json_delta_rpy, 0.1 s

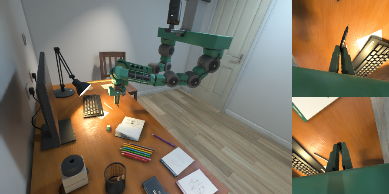R 516 -126 55, 2 5 -100, -95 31 0, 9. L 604 3 56, 0 -5 -100, 99 -10 0, 8. Base. Camera 933 811 597, -52 -71 -47, -84 53 11

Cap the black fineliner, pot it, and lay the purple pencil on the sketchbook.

{"right": {"position": {"x": 5.9, "y": 1.3, "z": 8.8}, "rotation": {"roll": 1.4, "pitch": -1.1, "yaw": 5.9}, "grip": 0.00}, "left": {"position": {"x": -8.5, "y": -4.7, "z": 8.4}, "rotation": {"roll": -1.8, "pitch": -0.4, "yaw": -6.3}, "grip": 0.00}}
